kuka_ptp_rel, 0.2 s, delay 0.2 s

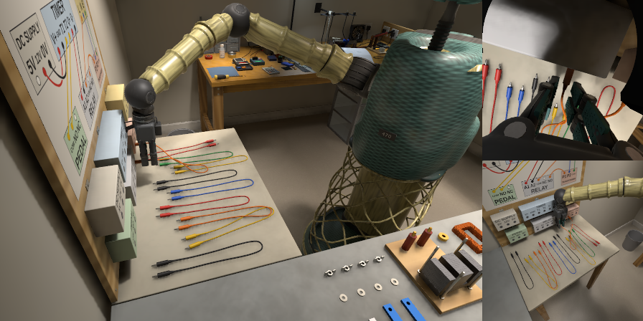R joints 124 47 38 77 -64 -70 42, 858 -510 94, 5 -3 -100, -45 -89 0, 24. Torso joints 574. Base. Camera 1171 255 676, -56 -57 -61, -73 69 3

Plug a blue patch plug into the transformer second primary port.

PTP_REL {A1 2.93, A2 0.48, A3 0.12, A4 4.75, A5 -0.06, A6 -1.19, A7 3.13}
GRIP(64.5)
